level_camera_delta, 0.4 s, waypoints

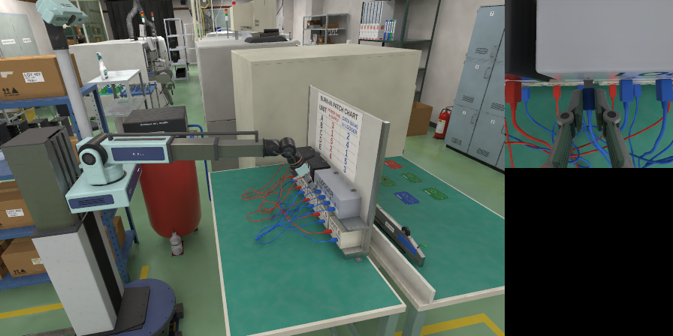R 242 671 1182, 49 86 10, 21 0 -98, 14. Base. Camera 861, -2 44 90, 100 4 0

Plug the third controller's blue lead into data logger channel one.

R517500503500500500486 B500500500
